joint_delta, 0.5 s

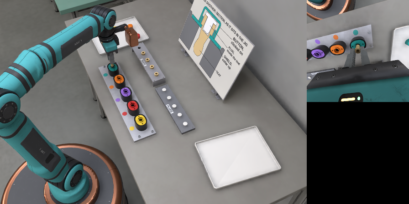R joints -53 -15 115 0 79 36, 331 352 943, 0 0 -100, -28 96 0, 17. Camera 407 -778 2003, 6 63 -78, 99 -13 -4

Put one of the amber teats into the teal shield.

R500502514500484500483
